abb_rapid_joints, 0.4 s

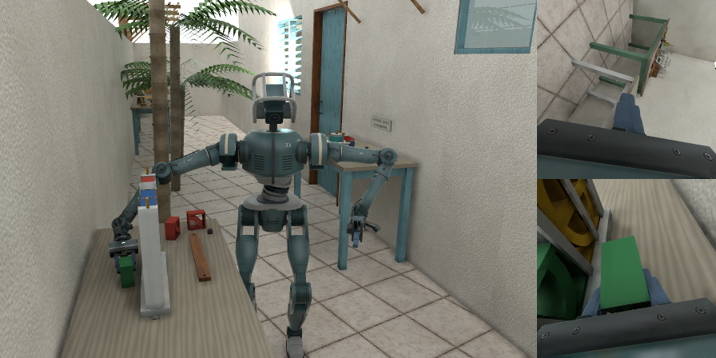R joints 61 66 -107 43 14 42 -110, 530 -580 54, 76 31 -57, 37 -93 0, 48. L joints 28 88 -84 120 -69 -37 48, 402 345 107, 91 -24 -34, 33 -10 94, 0. Torso joints 369. Base. Camera 2087 -10 865, -96 -1 -27, -1 100 0
T_ROB_R: MoveAbsJ [60.5,66.3,-106.6,43.4,14.4,41.8,-109.7], vmax, fine, tool0;
T_ROB_R: g_MoveTo 47.9;
T_ROB_L: MoveAbsJ [27.7,88.0,-84.0,120.4,-68.8,-37.4,48.3], vmax, fine, tool0;
T_ROB_L: g_MoveTo 0.0;
Set_torso [368.6];
Set_base [0.0,0.0,0.0];

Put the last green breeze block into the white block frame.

T_ROB_R: MoveAbsJ [67.8,72.6,-108.4,52.4,7.5,39.2,-104.4], vmax, fine, tool0;
T_ROB_R: g_MoveTo 38.0;
T_ROB_L: MoveAbsJ [27.7,88.0,-84.0,120.4,-68.9,-37.5,48.4], vmax, fine, tool0;
Set_base [0.1,0.1,0.0];
